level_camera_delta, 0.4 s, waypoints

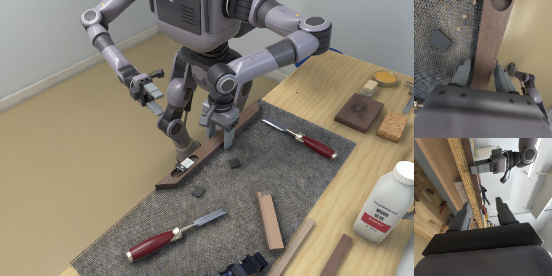R -158 628 797, 61 0 -79, 3 -100 2, 56. L 32 655 665, -1 100 -1, -77 0 64, 54. Camera 677, -1 70 71, 100 1 0

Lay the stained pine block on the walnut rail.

R500500500500500499500 L502461495500500500494
